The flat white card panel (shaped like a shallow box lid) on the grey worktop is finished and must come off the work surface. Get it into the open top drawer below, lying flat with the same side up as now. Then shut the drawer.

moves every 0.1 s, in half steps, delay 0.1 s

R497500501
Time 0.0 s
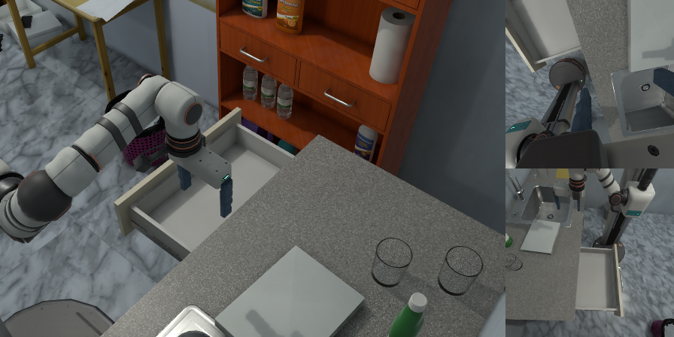C547 R476716441500600500578500437096e421680406

R500500500
R509500495499500497500
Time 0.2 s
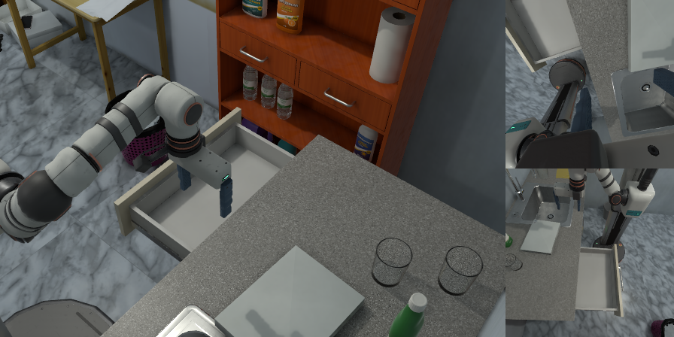C547 R477716441500600500578500437096e421680405

R520500485499500493500
R534502473500500489500
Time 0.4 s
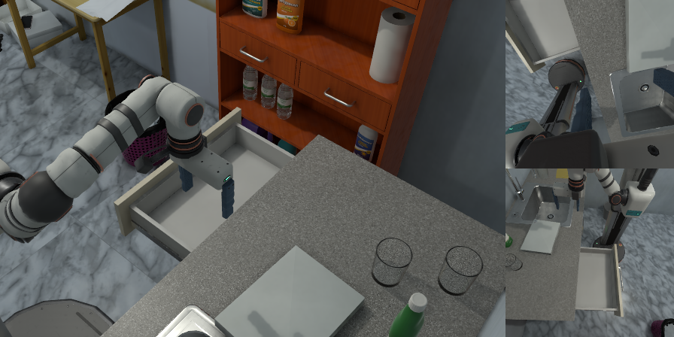C547 R479716439502600500578498437096e422681405

R548504462500500485500
R559508452499502482500
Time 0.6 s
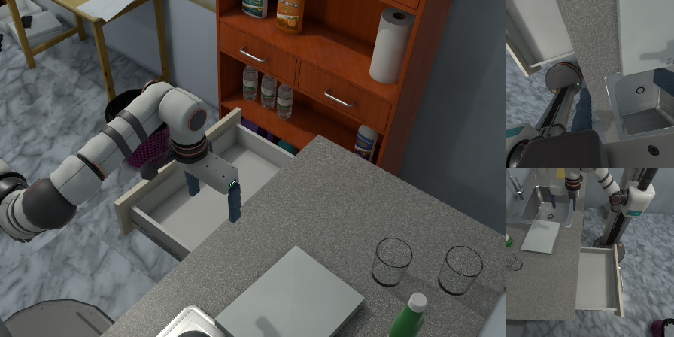C547 R484716435508600500577494437096e424684402

R568512445498502479500
R576518438497504477500
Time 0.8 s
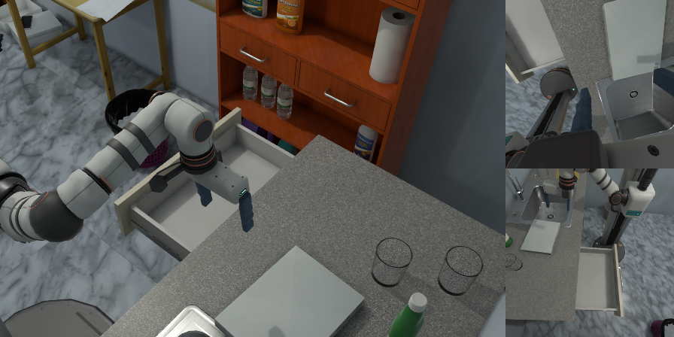C547 R492718429515599500576489436096e428690399

R583524432495506476500
R584532430494508475500
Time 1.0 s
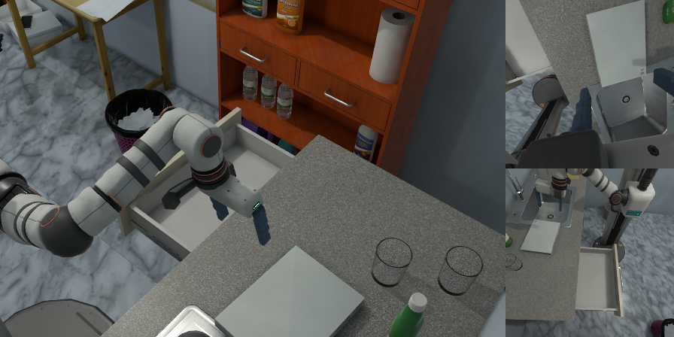C547 R503721419525597498573479434096e432697396

R581542431491510476500
R577550436488510477500
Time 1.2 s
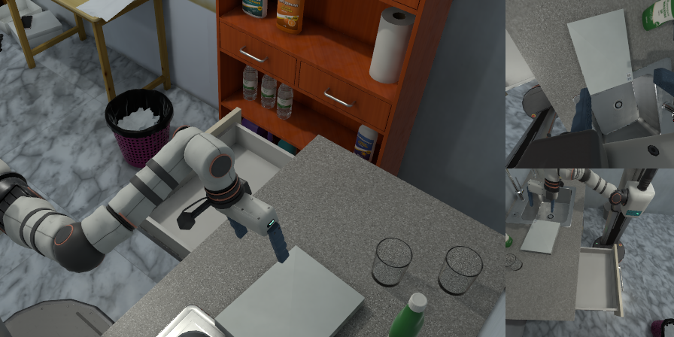C547 R510725413531595495569474433096e436706394

R571556444486512478500
R564560454484512482500
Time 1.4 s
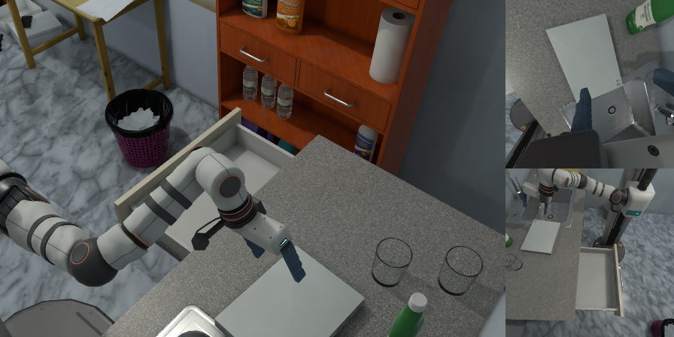C547 R518731406539592490564465431096e441717395

R555564465481512485500
R545564478479512488500e534588541
